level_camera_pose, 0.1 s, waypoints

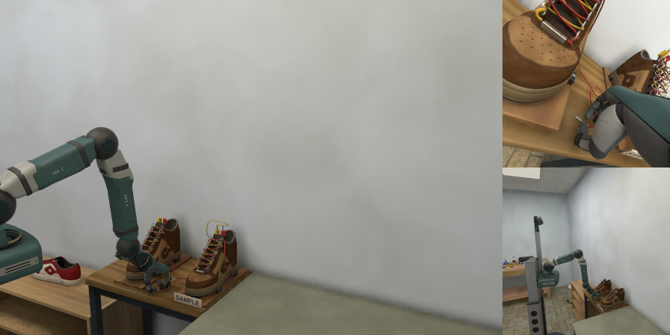R -322 879 1661, 0 100 0, 75 0 67, 4, tips 18 33 107, 18 61 108, 6 44 74. Camera 876, 0 25 97, 100 0 0
R420720665500600500575500567004t500500500i500500500m500500500

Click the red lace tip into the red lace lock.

R421720664500600500575500566004i500501500
